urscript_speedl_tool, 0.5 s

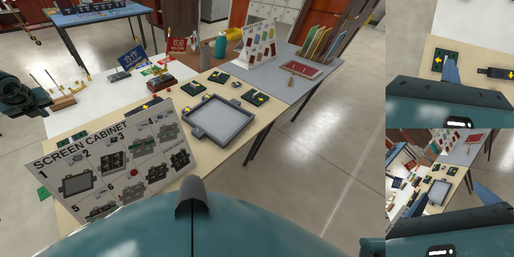R 400 111 211, 3 52 85, 97 21 -16, 110. L -542 378 406, -34 86 39, 77 1 64, 0. Base. Head 0 49. Camera 595, 0 75 66, 100 0 0

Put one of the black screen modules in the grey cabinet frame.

speedl(in_tool([0.000, 0.000, 0.000, 0.00, 0.00, 0.00]), a=5) # right
rq_move(0) # right
speedl(in_tool([-0.135, 0.003, 0.146, 0.00, 0.00, 0.00]), a=5) # left
rq_move(162) # left
set_base([0.000, 0.000, 0.000])
set_head([0.00, 0.00])
